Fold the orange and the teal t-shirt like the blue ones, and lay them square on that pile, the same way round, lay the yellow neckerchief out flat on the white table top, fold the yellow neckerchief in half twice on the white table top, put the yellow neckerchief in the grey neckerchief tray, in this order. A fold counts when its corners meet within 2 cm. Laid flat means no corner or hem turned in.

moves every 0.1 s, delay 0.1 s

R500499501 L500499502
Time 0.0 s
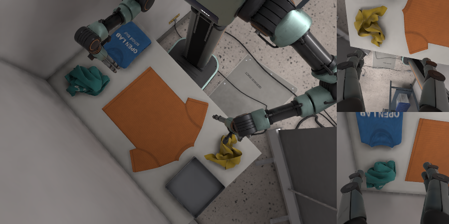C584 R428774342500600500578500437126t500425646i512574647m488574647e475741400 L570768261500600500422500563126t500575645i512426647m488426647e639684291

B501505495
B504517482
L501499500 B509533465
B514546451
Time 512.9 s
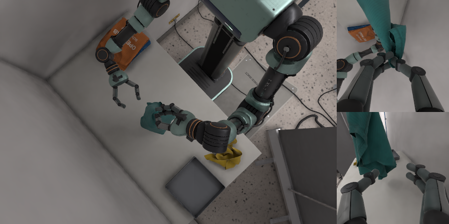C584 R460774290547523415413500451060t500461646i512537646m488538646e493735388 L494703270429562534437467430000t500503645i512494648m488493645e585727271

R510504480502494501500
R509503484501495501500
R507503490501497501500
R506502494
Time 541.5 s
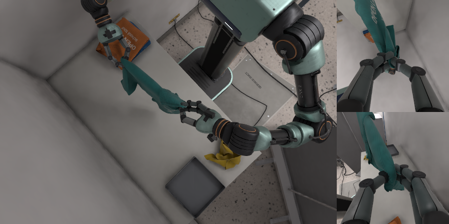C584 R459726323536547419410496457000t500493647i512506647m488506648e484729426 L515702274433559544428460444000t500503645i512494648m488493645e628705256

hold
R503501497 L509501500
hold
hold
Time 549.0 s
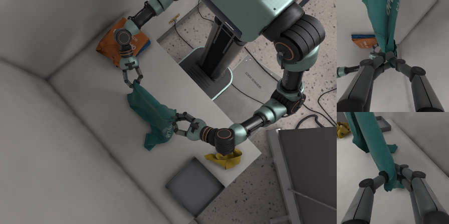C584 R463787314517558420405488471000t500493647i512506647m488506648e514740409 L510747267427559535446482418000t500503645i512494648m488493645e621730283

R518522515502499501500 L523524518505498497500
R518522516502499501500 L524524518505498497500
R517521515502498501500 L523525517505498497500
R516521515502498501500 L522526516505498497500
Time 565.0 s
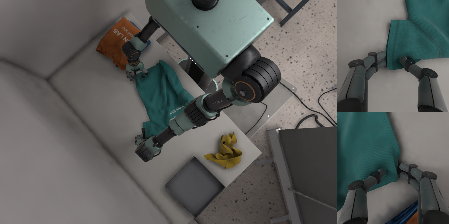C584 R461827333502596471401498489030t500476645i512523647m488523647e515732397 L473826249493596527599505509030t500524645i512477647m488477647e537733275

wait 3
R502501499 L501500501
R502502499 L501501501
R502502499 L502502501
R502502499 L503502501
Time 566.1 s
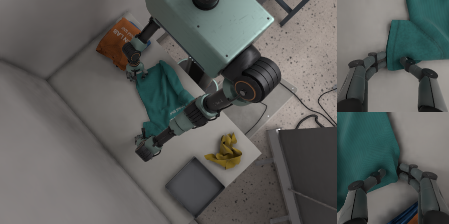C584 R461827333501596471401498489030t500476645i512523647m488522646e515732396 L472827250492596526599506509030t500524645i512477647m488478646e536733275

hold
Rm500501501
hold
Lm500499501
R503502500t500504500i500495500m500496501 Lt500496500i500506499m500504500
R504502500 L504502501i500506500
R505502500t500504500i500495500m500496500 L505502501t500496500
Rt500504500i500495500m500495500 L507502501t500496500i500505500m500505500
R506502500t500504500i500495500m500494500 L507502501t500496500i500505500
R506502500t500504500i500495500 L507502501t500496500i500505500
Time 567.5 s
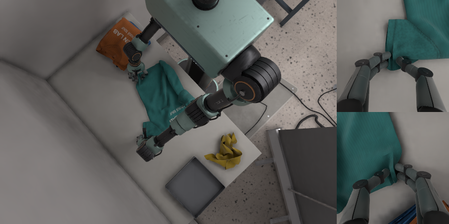C584 R462827333501596471401498489012t500485645i512512647m488516647e516732396 L474827250492596526599506509012t500515645i512488647m488483646e538734276

Rt500504500i500495500m500495500 L507503501t500496500i500505500
R506502500t500505500i500495500m500495500 L507503501t500496500i500506500m500505500
Rt500505500i500494500m500495500 Lt500496500i500506500
R505503500t500505500i500494500m500495500 L506502502t500496500i500506499m500505500
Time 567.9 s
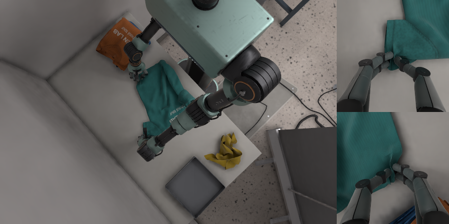C584 R463827333501596471401498489003t500489645i512507647m488512646e517731396 L474827250492596526599506509004t500511645i512494647m488485646e538734276

Rt500505500i500494499m500495500 Lt500495500m500505500
Rt500506499 Lt500495500i500504499m500505500
Rt500502499m500495500 Lt500494499m500505500
Ri500496499m500495500 Lt500499499m500505500
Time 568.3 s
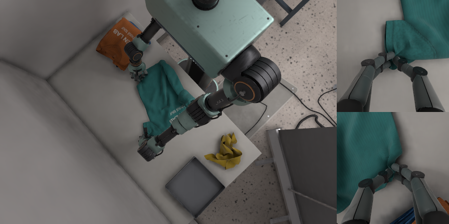C584 R463827333501596471401498489000t500491647i512505648m488508647e517731396 L475827250492596526599506509000t500507646i512496648m488489647e539734277

Rm500495500 Lt500499499m500505500
Rm500495500 L504503501i500503499m500506500
Ri500497498m500495500 Li500503499
Rt500507497i500493497m500496499 Lm500506500
Rt500518491i500484492m500488494 Lm500506499
Rt500528483i500477487m500481489 Lm500507499
R503502500t500531481i500474485m500479488 L505503501m500503499
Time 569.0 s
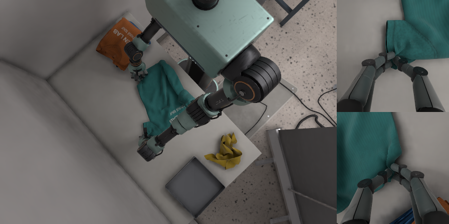C584 R463827333501596471401498489000t500491646i512503648m488504646e517731396 L474827250492596526599506509000t500509646i512496648m488493648e539734277

R502499500t500530481 L505500501t500487494i500511495m500510496
R501495499 L506496500t500477487i500519490m500518491
R500490498t500527484i500477487m500481490 L505490499t500470480i500525485m500524486
R500486498t500522488i500481490m500486493 L503485499t500475485i500520488m500519489
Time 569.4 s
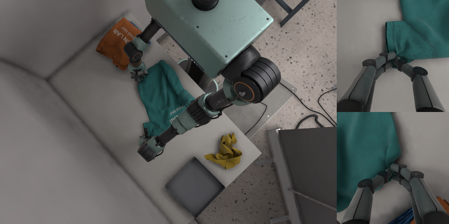C584 R463826333502596471401498489000t500492646i512503647m488503646e517731396 L475826250493596526599505509000t500508646i512498647m488494647e539735277

R500485498t500516492i500486493m500491495 L502483499t500481490i500514492m500515493
R500486498t500515493i500486494m500491496 L502483499t500486493i500510495m500511495
R499486497 L503484499
R500488497 L503486499
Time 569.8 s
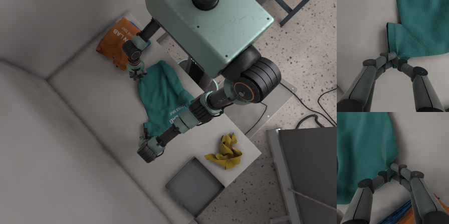C584 R462819332502596471401498489000t500491646i512503648m488504646e519730397 L476819249493596526599505509000t500507646i512499647m488494647e542736279

R500491498 L502490499
R501496499 L502495499
hold
hold
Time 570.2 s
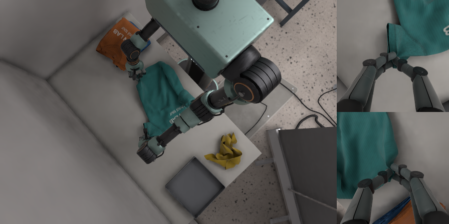C584 R462816331502596471401498489000t500491646i512503648m488503646e519730397 L476815249493596527599505509000t500507646i512499647m488494647e543736280

R502500500
L502500500
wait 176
R502500499 L502498500
R501498498500500501500 L502496499500499501500
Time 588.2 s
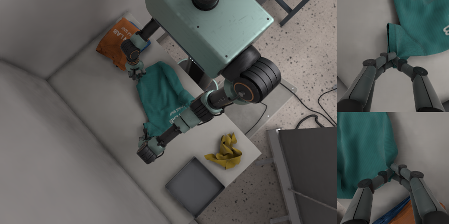C584 R462816332502596471401498489000t500491646i512503648m488503646e519730397 L476815249493596527599505509000t500507646i512499647m488494647e543736280

R499496497500499501500 L502493499
R498494497499498501500 L503490498500498501500
R496491496499498502500 L502485496499498501500
R494489495499497502500 L502481495499497502500
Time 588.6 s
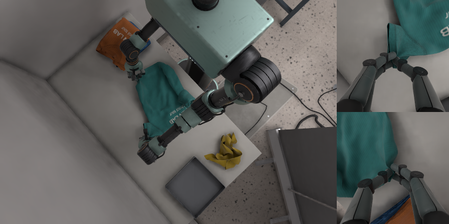C584 R461814331501595470401497488000t500491646i512503648m488503646e519730397 L476812248491596526599506511000t500507646i512499647m488494647e544736281

R492486493499496503500 L502477495499497502500
R491484491499496503500 L502475494499496502500
R490482490498496503500 L501472492499496502500
R488481489498496503500 L502470491499495502500
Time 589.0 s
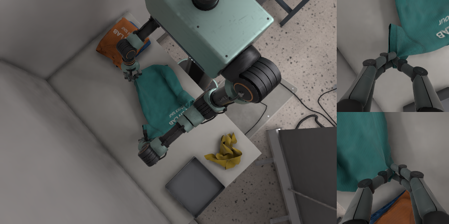C584 R456808328499595469402493483000t500491646i512503648m488503646e519731396 L476802246487596524598509515000t500507646i512499647m488494647e546737283

R488480490499496504500 L502469491499495502500
R487480489499495504500 L501469491499496502500
R488480488498495503500 L500469491499496502500
R488480488498496503500 L500470491499496503500
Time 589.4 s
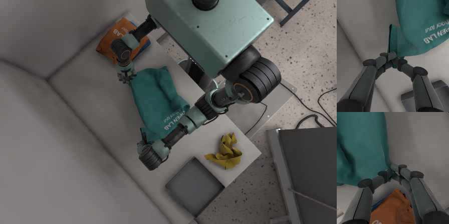C584 R450800323496594466404488477000t500491646i512503648m488503646e516732394 L476789242483596521597513521000t500507646i512499647m488494647e548738282

R487479488497496504500 L501470492498495505500
R486479488496495506500 L502469491497495507500
R486478488496494506500 L502469491497495508500
R487479487496494506500 L501470490497495508500
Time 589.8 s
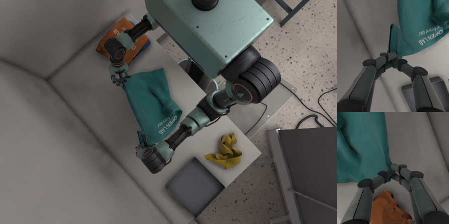C584 R444791318493592462406481471000t500491646i512503648m488503646e512734392 L475776238474595516594521527000t500507646i512499647m488494647e550738281

R486478486496495506500 L500470490496495508500
R485478486496495505500 L500470489496496508500
R484478486496495505500 L499470489497496508500
R484478486496495505500 L500470489497495507500
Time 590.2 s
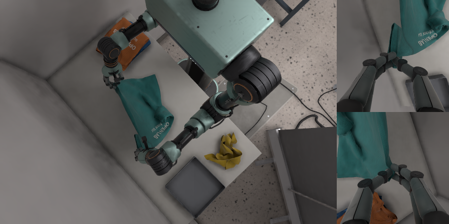C584 R437782313489589456410472466000t500491646i512503648m488503646e507736391 L474763234463592509589533531000t500507646i512499647m488494647e553738279

R485478486496496506500 L500471489497495507500
R485477485496495506500 L500470489497495508500
R485477485496495505500 L499470489497496508500
R485477486497495505500 L499471489496496508500
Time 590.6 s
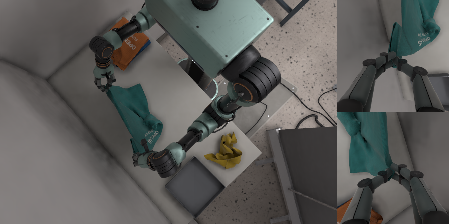C584 R429772307485586450415463461000t500491646i512503648m488503646e500738388 L473751230453588502583543536000t500507646i512499647m488494647e556738274

R485476486496495506500 L499470489496495508500
R486477486496495506500 L499471490497495508500
R487477486496495505500 L499470490496495508500
R487476485496495505500 L499470490496495507500
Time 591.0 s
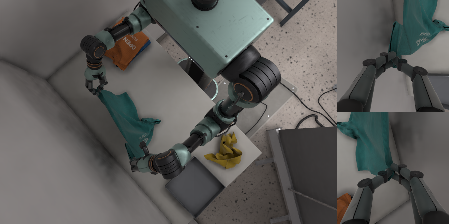C584 R422763301483582445421455458000t500491646i512503648m488503646e492739386 L471738226444583495575553538000t500507646i512499647m488494647e557737269

R487475485496496506500 L499470490495495507500
R487476486496496506500 L499470490495495506500
R487475487496495506500 L499470490495494506500
R487475487496495505500 L498470490495494506500
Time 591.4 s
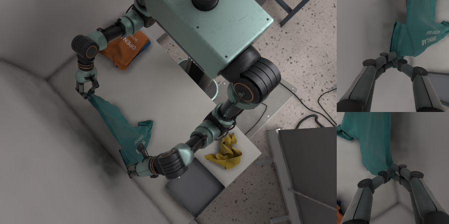C584 R416752295480577439428447456000t500491646i512503648m488503646e483740382 L469726222438577485568562539000t500507646i512499647m488494647e556736265

R488475487496496505500 L497470490494494507500
R488475486496496505500 L498471490494494507500
R488475486496495506500 L499471490495494506500
R488474486496495506500 L498470490495494506500
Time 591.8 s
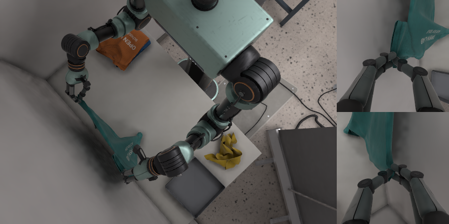C584 R410742290479572434434440455000t500491646i512503648m488503646e474739379 L466713218433569474558571539000t500507646i512499647m488494647e550734263

R488474487496496505500 L497471490495495506500
R488474488496496505500 L497471490494495506500
R489475489496496505500 L498473491495495506500
R490476489496496505500 L498474492495494506500
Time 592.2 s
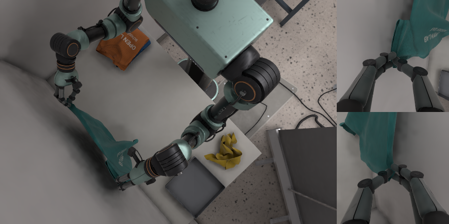C584 R404731285478567429442432455000t500491646i512503648m488503646e465737375 L464701214430562464550578538000t500507646i512499647m488494647e542732263

R493480490497496505500t500517491i500485492m500490495 L499478492496495505500
R494483492497497504500t500516492i500486493m500491495 L500481493496496505500
R496487493498498503500 L500485494497497504500
R497489494498498502500t500517491i500485492m500490495 L501488495498498503500
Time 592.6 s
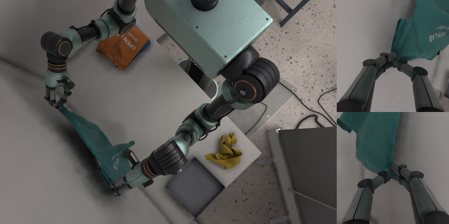C584 R399723281478562425448427455000t500491646i512503648m488503646e458735372 L462692212429555456542583536000t500507646i512499647m488494647e535730264

R499492496499498502500t500516492i500486493m500491496 L502492496499498502500
R500495498t500517491i500485492m500490495 L503495496
Rt500516492i500486493
Rm500491496 Lt500484492i500512494m500513494
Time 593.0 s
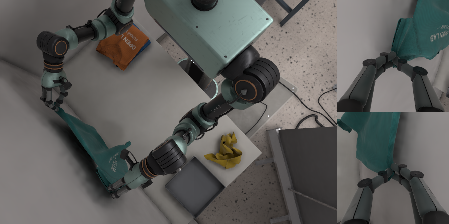C584 R398720280478561424450426455000t500491646i512503648m488503646e456733371 L461689211428553454539585536000t500507646i512499647m488494647e532728264

Lt500485492i500511494m500512494
Lt500483491i500513493m500514493
Lt500480489i500515491m500516492
Lt500478487i500517490m500518490
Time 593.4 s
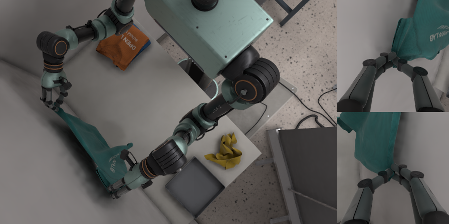C584 R398720280478561424450426455000t500491646i512504648m488503646e456733371 L461689211428553454539585536000t500507645i512499647m488494647e532728264

Lt500475485i500519489m500520489
Lt500473483i500521487m500522488
Lt500472482i500522487m500523487
hold
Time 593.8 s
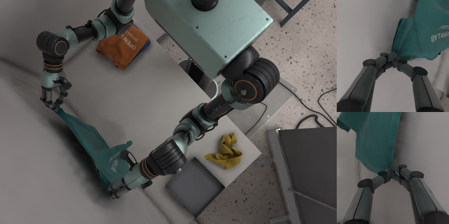C584 R398720280478561424450426455000t500491646i512504648m488503646e456733371 L461689211428553454540585536000t500507645i512500646m488494647e532728264

hold
Lt500474484i500519488m500521488
hold
Lt500477486i500517490m500519490
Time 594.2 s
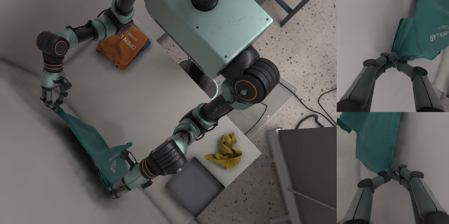C584 R398720280478561424450426455000t500491646i512504648m488503646e456733371 L461689211428553454539585536000t500507645i512501646m488494647e532728264

Lt500481490i500513493m500516493
Lt500486493i500509495m500511495
hold
hold
hold
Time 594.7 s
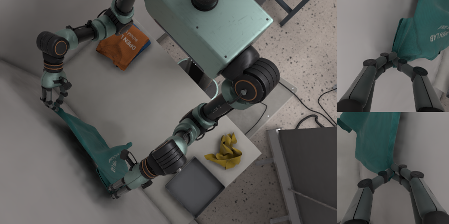C584 R398720280478561424450426455000t500491646i512504648m488503646e456733371 L461689211428553454539585536000t500507645i512500646m488494647e532728264

hold
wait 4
L503501499
R503500499 L502502499500501501500
L502503500501502501500
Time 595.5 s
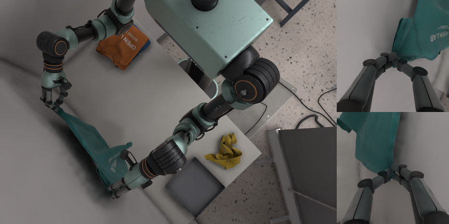C584 R398720280478561424450426455000t500491646i512504648m488503646e456733371 L461689211428553454539585536000t500507645i512500646m488494647e532728264

R503500498 L502505500502504502500t500484492i500511494m500513494
L501508501503505502500t500482490i500513493m500515492
R504500497 L499510501503506502500t500479488i500515491m500517491
R504501497 L498510502504506503500t500477486i500517490m500519490
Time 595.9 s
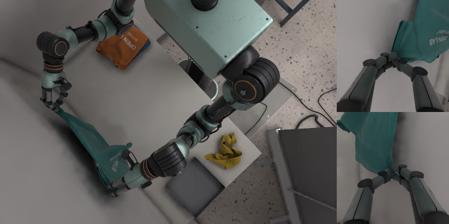C584 R398720279478561424450426455000t500491646i512503648m488503646e456733370 L460692212425553460540584536000t500507645i512500646m488494647e537729262

R504501498500501501500 L499510503504506503500t500477487i500516491
R504501498 L499510503504507503500t500480489i500514492m500516492
L499510503504507502500t500486493i500509495m500512495
R504501498 L499510502504507502500
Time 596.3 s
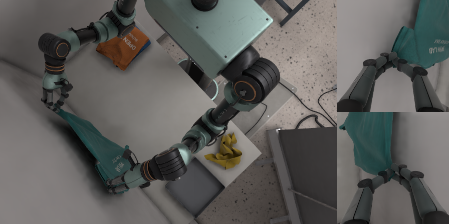C584 R399720278477561424450425456000t500491646i512503648m488503646e458734368 L457696214420552470541584536000t500507645i512501646m488494647e544731258

R504501497501500500500 L499509502503506503500
L499509502503505503500
R503500498 L500507502503504502500
L501504501502503501500
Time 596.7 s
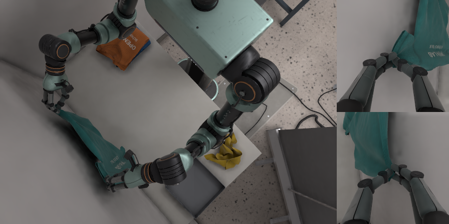C584 R399721278477561424450426455000t500491646i512503648m488503646e459734367 L456699216416551479541583537000t500507645i512500646m488494647e550731256

R503500499 L502503500501502501500
hold
hold
hold
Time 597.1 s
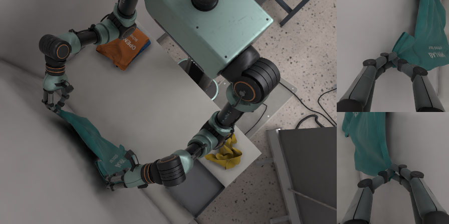C584 R399721278477561424450426455000t500491646i512503648m488503646e459734366 L455700216415550482541583537000t500507645i512500646m488494647e551731255

hold
hold
L504500497
hold
